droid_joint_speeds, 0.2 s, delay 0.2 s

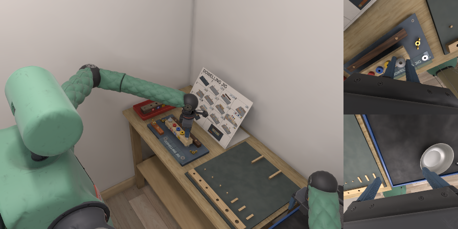R joints 59 49 -60 97 -109 97 -139, 811 -332 200, 0 0 -100, 0 -100 0, 110. L joints 67 56 -83 101 75 -80 1, 756 349 110, 0 0 -100, -70 -72 0, 25. Torso joints 794. Camera 72 -575 1210, 41 65 -65, 85 -53 1

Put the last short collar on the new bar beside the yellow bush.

[0.00, 0.00, 0.00, 0.00, 0.00, 0.00, 0.00, 0.00, -0.03, -0.02, -0.01, -0.03, -0.02, 0.03, -0.01, 0.87, 0.000]
